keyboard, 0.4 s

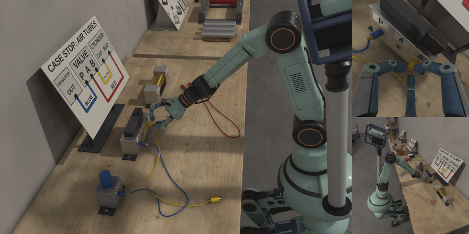R -137 807 1000, -80 60 -7, -9 0 100, 20, tips 0 -19 133, 14 8 132, -15 10 133. Base. Camera 856, -4 61 79, 100 6 0

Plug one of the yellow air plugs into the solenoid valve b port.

> d21 r31 s4 z10 thumb 0 1 0 middle 1 0 0
